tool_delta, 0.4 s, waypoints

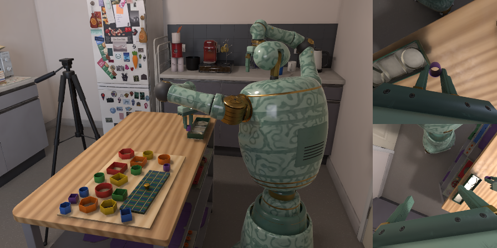R 377 301 1604, 0 100 -1, -87 0 -50, 110. L 1 605 1534, 0 100 0, -77 0 -64, 28. Base. Camera 695, -1 36 93, 100 2 0

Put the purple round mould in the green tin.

R500500500500500500500 L500500500500499500495 B501500428
